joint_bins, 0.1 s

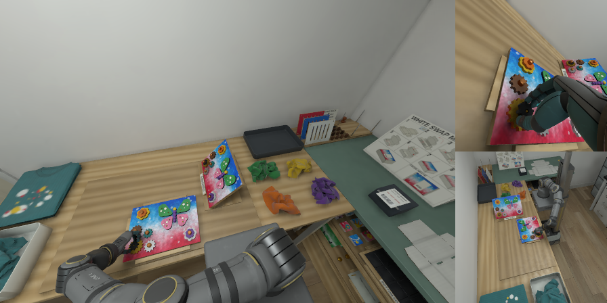R joints -104 71 -47 63 10 69 103, 256 467 57, 0 -2 -100, 87 -50 0, 26, tips 13 19 104, 17 56 105, 4 58 105. Torso joints 575. Base. Camera 17 140 748, 67 -17 -72, -25 -97 0

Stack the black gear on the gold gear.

128 129 128 128 128 128 128 34 128 126 128 128 129 128 128 128 128 128 128 128 128
